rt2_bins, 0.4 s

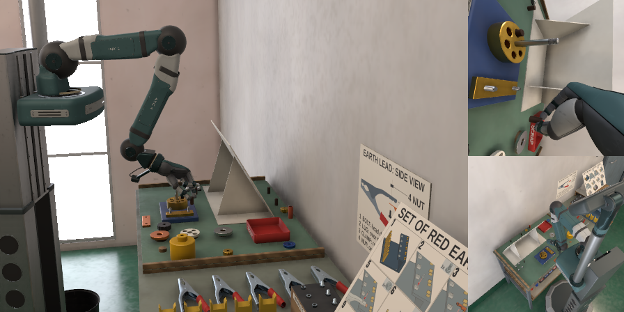R 446 8 112, 54 -47 -70, 69 72 5, 1, tips 15 35 125, 16 57 126, 6 45 63. Base. Camera 670 -1696 685, -5 97 -25, 100 5 -1

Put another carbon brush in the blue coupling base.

0 78 184 140 128 128 176 255 128 128 128 128 128 128 128 128 128 128 128 128
